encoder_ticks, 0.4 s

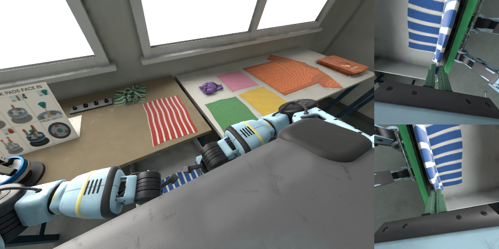R joints 78 49 -103 133 51 -74 0, 270 -170 800, 1 9 -100, 100 0 1, 3. L joints 82 18 -105 119 58 -88 16, 266 46 801, 1 9 -100, -100 1 0, 8. Torso joints 471. Base. Head -25 50. Camera 140 -32 1385, 58 -27 -77, -42 -91 0
2939,2610,875,3557,2623,1209,2046,3,2982,2248,849,3403,2710,1045,2234,8,471,0,0,2048,1765,2618

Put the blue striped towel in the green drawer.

2926,2602,871,3519,2616,1231,2026,0,2972,2248,842,3365,2698,1067,2207,6,471,0,0,2048,1766,2619
